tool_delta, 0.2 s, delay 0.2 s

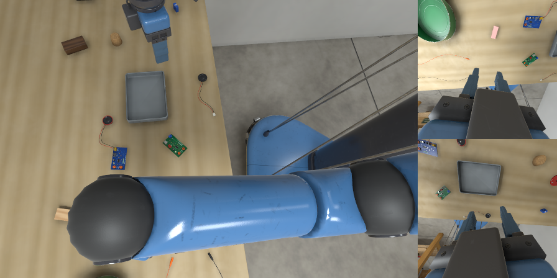R -87 475 380, 0 100 0, -40 0 92, 56. L -70 469 4, 0 100 0, 15 0 99, 38. Camera 650, 6 95 32, 100 -7 0

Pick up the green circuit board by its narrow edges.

R510435510500500425500 L503512505500500541487
